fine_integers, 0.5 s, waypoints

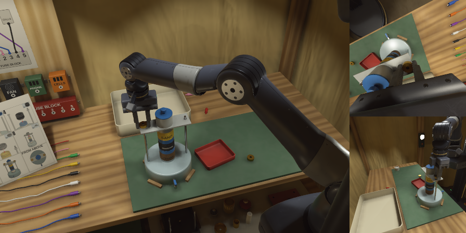R 525 437 1057, 0 0 -100, 11 99 0, 27. Base. Camera -299 498 1761, 75 -16 -64, -24 -97 -5
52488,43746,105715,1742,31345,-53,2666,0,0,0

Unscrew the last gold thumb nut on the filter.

52395,43799,105651,-8423,30248,-53,1679,-7,-31,-1
